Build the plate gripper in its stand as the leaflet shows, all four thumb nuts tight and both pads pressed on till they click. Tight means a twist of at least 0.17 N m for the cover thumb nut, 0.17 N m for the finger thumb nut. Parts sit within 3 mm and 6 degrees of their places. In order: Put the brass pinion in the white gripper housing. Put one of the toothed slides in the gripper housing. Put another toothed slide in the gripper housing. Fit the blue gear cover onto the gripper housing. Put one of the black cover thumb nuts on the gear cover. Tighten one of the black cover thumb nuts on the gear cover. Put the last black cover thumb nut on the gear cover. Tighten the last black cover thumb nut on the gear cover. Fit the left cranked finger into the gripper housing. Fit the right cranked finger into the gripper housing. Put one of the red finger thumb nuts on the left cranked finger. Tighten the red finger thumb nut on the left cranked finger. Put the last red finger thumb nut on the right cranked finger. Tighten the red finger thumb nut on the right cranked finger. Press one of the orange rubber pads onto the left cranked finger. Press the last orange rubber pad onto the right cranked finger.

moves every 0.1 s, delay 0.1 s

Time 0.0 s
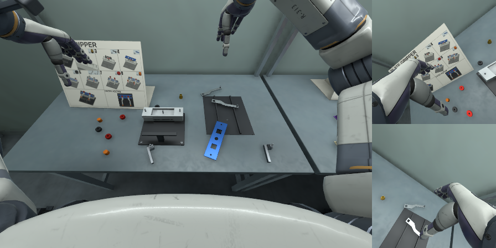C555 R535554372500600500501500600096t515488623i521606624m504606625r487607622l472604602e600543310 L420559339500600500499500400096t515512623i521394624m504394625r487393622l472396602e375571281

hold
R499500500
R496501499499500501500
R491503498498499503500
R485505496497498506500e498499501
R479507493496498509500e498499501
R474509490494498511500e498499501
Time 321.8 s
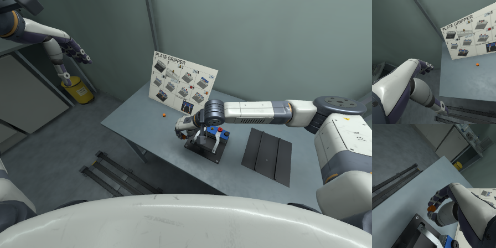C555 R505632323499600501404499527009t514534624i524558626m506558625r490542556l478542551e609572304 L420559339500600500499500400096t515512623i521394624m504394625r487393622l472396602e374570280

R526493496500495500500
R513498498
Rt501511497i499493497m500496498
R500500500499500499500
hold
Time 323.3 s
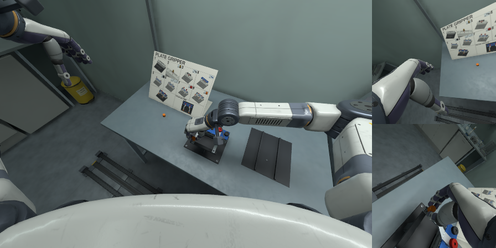C555 R512634321500600500403500523010t514534624i524558625m506559625r490543556l478542551e614571299 L420559339500600500499500400096t515512623i521394624m504394625r487393622l472396602e374570280

R500507500
R500507499
R500506500
R500506500
R500505500
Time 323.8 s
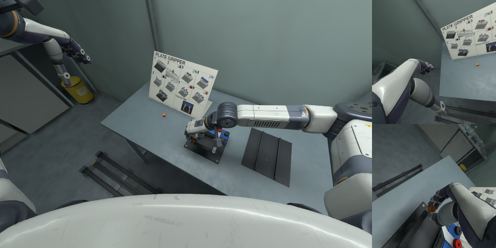C555 R512637321500600500403500523010t514534624i524558625m506559625r490543556l478542551e614573299 L420559339500600500499500400096t515512623i521394624m504394625r487393622l472396602e374570280

R500503500
hold
hold
R500502500t503514495i499492497m500495497
R500504500t503517494i498490497m500493497
R500504500
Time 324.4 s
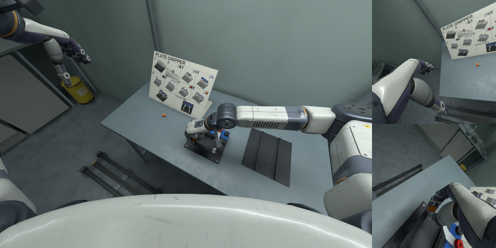C555 R512639321500600500403500523009t514534624i524558625m506558624r490543556l478542551e614574299 L420559339500600500499500400096t515512623i521394624m504394625r487393622l472396602e374570280

Rt503519493i497489496m500492497
Rt503522492i497488495m500491496
Rt504524490i497487494m500490495
hold
R500500500i498487495
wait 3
Rt502515495i498492497m499494497
Rt500502500i500499500m500499500
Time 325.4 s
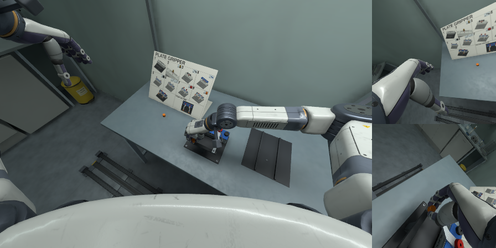C555 R512639321500600500403500523008t514534624i525557625m506558625r490543556l478542551e614574299 L420559339500600500499500400096t515512623i521394624m504394625r487393622l472396602e374570280

Rt500498500i500502500m500502500
Rt500497500i500504500m501504500
Rt500493500i500509500m500508500r500499501l500499501
Rt501493500i499509500m500508500r501497503
Rt501496500i499506500m500505500r500498506l501498505
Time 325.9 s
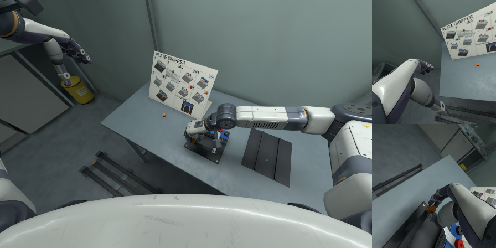C555 R512639321500600500403500523021t514529624i525564626m506565625r490542556l478541551e614574299 L420559339500600500499500400096t515512623i521394624m504394625r487393622l472396602e374570280

Ri499502500l501499503
R500494501m500500501r500500503l501499506
R500480501r500500502
R495471507500503500500r500500502l500499504
R483477521500509500500r500500502l500500502
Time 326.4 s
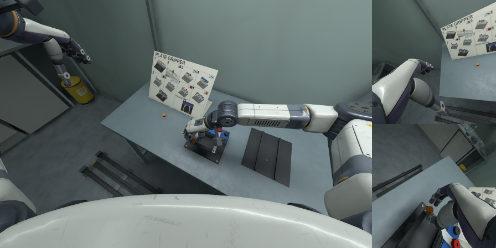C555 R512634322500600500403500523027t515526624i524568626m506568626r490540563l479539558e614573299 L420559339500600500499500400096t515512623i521394624m504394625r487393622l472396602e374570280

R472491534500514500500r500500502
R466502542500516500500r500500502
R465508544500517500500r500500502e461509523
R465510543500518500500e457509522
R465510543501518500500e456510519
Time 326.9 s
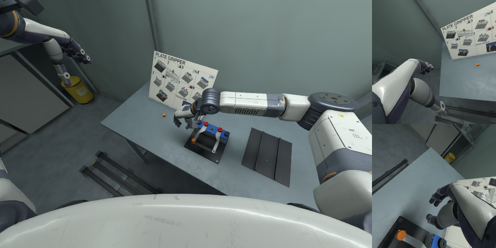C555 R497632339500600499412500547027t515526624i524568626m506568626r490540566l478539560e601573308 L420559339500600500499500400096t515512623i521394624m504394625r487393622l472396602e374570280

R466510543501518500500e455511516
R466510544501518500500e453510514
R465510544501518500500e452509511
R465510544501518500500e448508509
R466511543501518500500e445506506
